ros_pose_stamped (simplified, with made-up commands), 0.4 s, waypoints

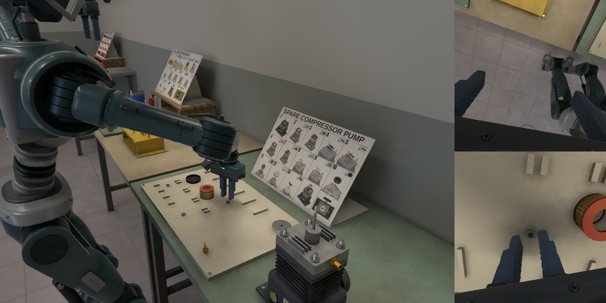R 473 -211 37, -2 -1 -100, -24 97 0, 22. L 283 396 512, 0 0 -100, 0 -100 0, 110. Base. Camera -95 -960 605, 55 73 -40, 80 -60 0
right_pose: {position: {x: 0.4725, y: -0.2114, z: 0.0366}, orientation: {x: 0.121, y: -0.993, z: 0.003, w: 0.008}}
right_gripper: {position: 0.0215}
left_pose: {position: {x: 0.2827, y: 0.3956, z: 0.5117}, orientation: {x: -1.000, y: -0.001, z: -0.001, w: 0.000}}
left_gripper: {position: 0.1100}
base: {forward: 0.0000, left: 0.0000, turn_left: 0.000}

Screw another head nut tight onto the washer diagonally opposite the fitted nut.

right_pose: {position: {x: 0.4759, y: -0.2115, z: 0.0114}, orientation: {x: 0.128, y: -0.992, z: 0.003, w: 0.007}}
left_pose: {position: {x: 0.2827, y: 0.3955, z: 0.5119}, orientation: {x: -1.000, y: 0.000, z: -0.001, w: 0.000}}
base: {forward: -0.0001, left: -0.0002, turn_left: 0.000}
